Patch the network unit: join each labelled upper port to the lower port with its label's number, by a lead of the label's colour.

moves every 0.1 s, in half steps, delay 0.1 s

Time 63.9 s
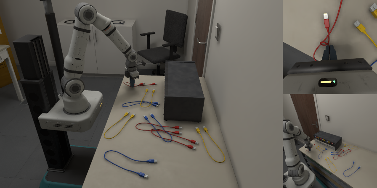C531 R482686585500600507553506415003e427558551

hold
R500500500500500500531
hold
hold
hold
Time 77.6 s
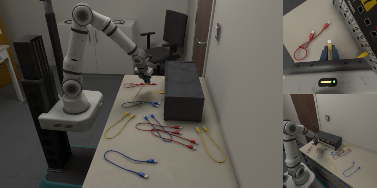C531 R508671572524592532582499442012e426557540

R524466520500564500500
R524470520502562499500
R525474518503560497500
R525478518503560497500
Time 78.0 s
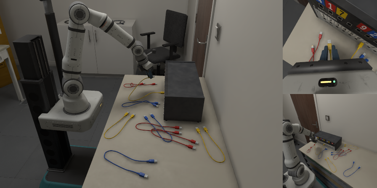C531 R513664577536591519547499412012e421555542

R527480517502560495500
R528484514501560493500
R531490511501554493500
R535498507501544493500
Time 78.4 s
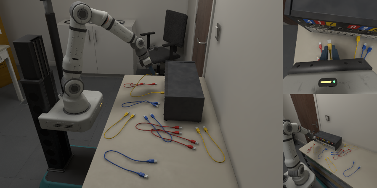C531 R519660580545589502506499400013e422556546

R538504503500526496500
R536504498
R524502496
hold
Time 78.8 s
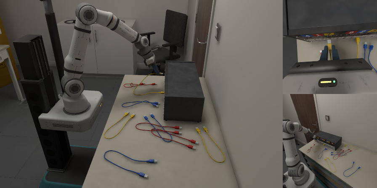C531 R527660581547588495490499400013e428558550

R500498500500502500500
hold
hold
hold
R504500498
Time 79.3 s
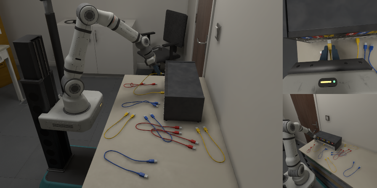C531 R527660580547588494490499401013e429559550

R513500499
R519502499
R523500499
R523500499501500497500
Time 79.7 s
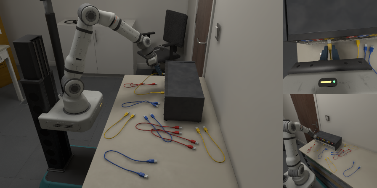C531 R530660580547588494490499401013e430559550

R522500500
R517500499
R519500499
R517500499
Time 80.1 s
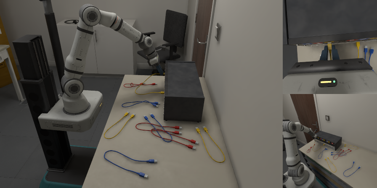C531 R532660580547588494489499401012e432560551

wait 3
R513500501
R515500500
hold
hold
R500502500499500498500
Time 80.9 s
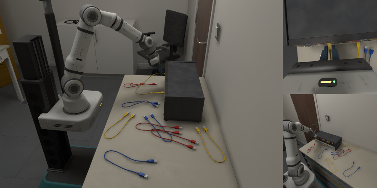C531 R533660580546588494489499401012e433560551

R500500500499498498512
R500500500501498497500
hold
R498500501
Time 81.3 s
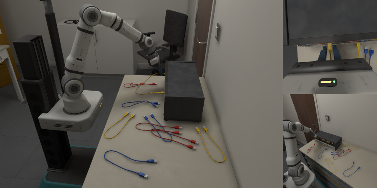C531 R533660580547588495490500401024e433560551

R496496502
R490480502
R480464504500498500500
R469472515499492503500
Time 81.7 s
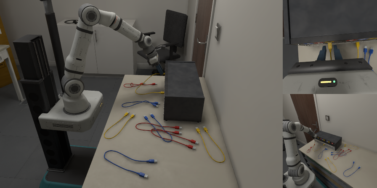C531 R531658580548588495490500401024e431559550

R465496526500484504503
R464532537499474509500
R460560543498464512506
R466578543498462512500
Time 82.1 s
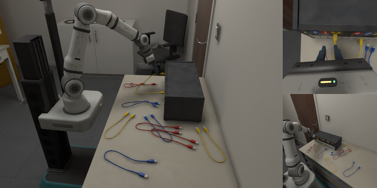C531 R524660586544590501505499400031e427558549

R472580536500464511500
R483566522500474506500
R492544512499486503500
R496522506501494502500
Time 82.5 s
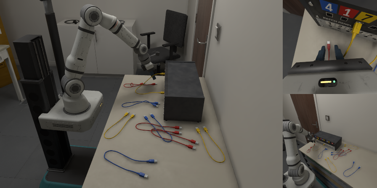C531 R519675593537592510527499404030e433561553

R498508501
hold
hold
hold
R499518503500506500500
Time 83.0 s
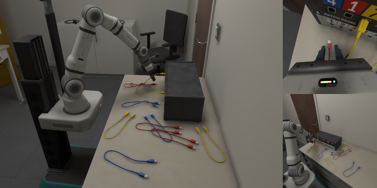C531 R518677593536593511529500404030e435561554

R499536507500512500500
R499542507
R499536503500504500500
R500528500
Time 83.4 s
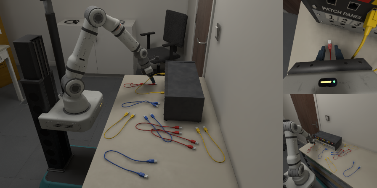C531 R518683594537593509524500403030e438563557

R500522500
hold
hold
R500502500
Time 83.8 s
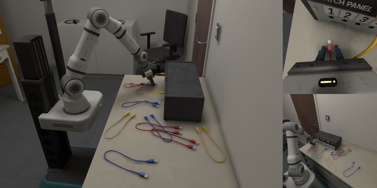C531 R518687594537593508523500403030e441565559

R500502500500500500470
hold
hold
hold
hold
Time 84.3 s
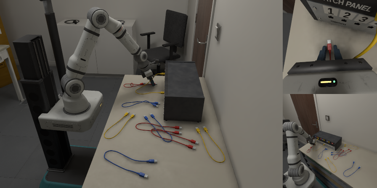C531 R518687594537593508523499403020e440565559

hold
hold
hold
R501484502500506500500
R503468503498512501500
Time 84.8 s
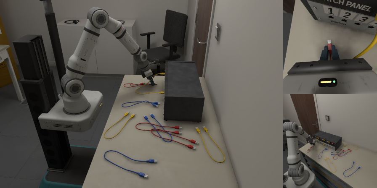C531 R518687594537593508523499403012e440565559

R513466510499524503500
R526474515501536502500
R532476515500538500500
R534472509499532498500
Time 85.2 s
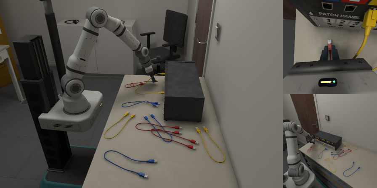C531 R521681596537593502506499400012e439565560

R536480504501520497500
R535494500501508497500
R521498498
hold
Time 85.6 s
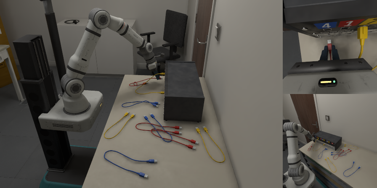C531 R529678597538593496490500401012e442567562

hold
R500500500
hold
hold
R502500499
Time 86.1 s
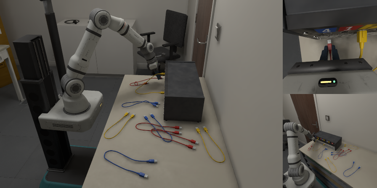C531 R530677597538592496490500401012e443567562

R508502499
R517502499
R522500500
R523498497
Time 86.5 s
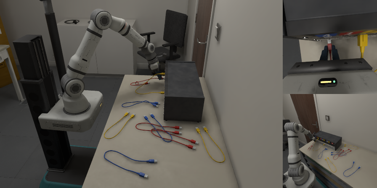C531 R531678597538593496490499401013e444568562

R525500498
R515500500
R515500500499500498500
R519500499
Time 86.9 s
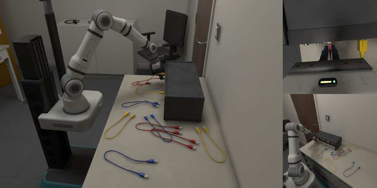C531 R534677596537593495490499401012e446569562

hold
R511500500
R511500500
R513500499
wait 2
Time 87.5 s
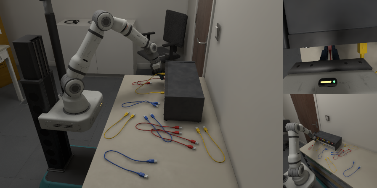C531 R535677596537593495490499401012e447569562

R514500498
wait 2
R500502500499500498500
R500500500501500497512
R498500501
hold
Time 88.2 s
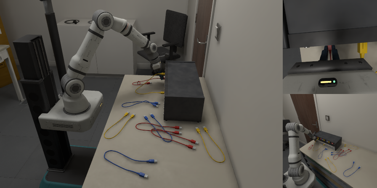C531 R535677596537593495490499401013e446569562

hold
R498494501
R489470500
R476442495500500500494
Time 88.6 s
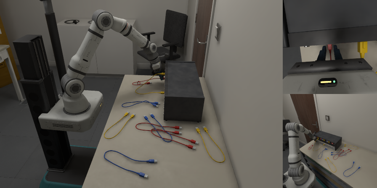C531 R534677596538593495490499401024e446569562

R459418470500504500500
R451412440500508500500
R453432409500510500500
R462462386500510500500
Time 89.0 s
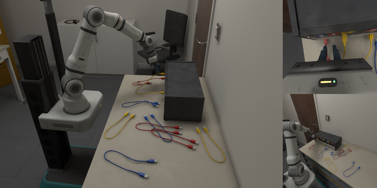C531 R527662590538592495487499401018e434561555

R476496371498510501500
R483522368498508501500
R489542370498508501500
R492550373500508500500
